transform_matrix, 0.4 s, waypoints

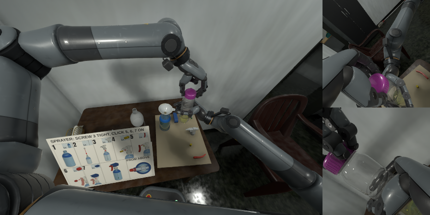R 472 -34 298, -17 98 -1, 98 17 -4, 10, tips 16 20 121, 24 55 126, 6 38 120, -12 45 120. L 467 -77 395, 1 1 -100, -6 100 1, 38, tips 18 -19 124, 26 -73 124, 6 -74 125, -14 -43 56. Base. Head 6 49. Camera 128 8 680, 66 7 -75, 10 -100 0
right matrix: 0.034 0.984 -0.175 0.472 0.016 0.174 0.985 -0.034 0.999 -0.036 -0.010 0.298; gripper: 0.010; thumb: 0.016 0.020 0.121; index: 0.024 0.055 0.126; middle: 0.006 0.038 0.120; ring: -0.012 0.045 0.120
left matrix: -0.998 -0.062 0.008 0.467 -0.062 0.998 0.007 -0.077 -0.008 0.007 -1.000 0.395; gripper: 0.038; thumb: 0.018 -0.019 0.124; index: 0.026 -0.073 0.124; middle: 0.006 -0.074 0.125; ring: -0.014 -0.043 0.056
base: 0.000 0.000 0.000
head: 0.100 0.849

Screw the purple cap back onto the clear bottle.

right matrix: 0.028 0.984 -0.174 0.472 0.009 0.174 0.985 -0.034 1.000 -0.029 -0.004 0.299; gripper: 0.000; thumb: 0.020 0.046 0.116; index: 0.022 0.030 0.115; ring: -0.012 0.044 0.119
left matrix: -0.706 0.709 0.005 0.469 0.709 0.706 -0.003 -0.078 -0.006 0.001 -1.000 0.395; gripper: 0.024; thumb: 0.020 -0.050 0.114; index: 0.025 -0.057 0.120; middle: 0.006 -0.057 0.119; ring: -0.013 -0.043 0.056
head: 0.101 0.848
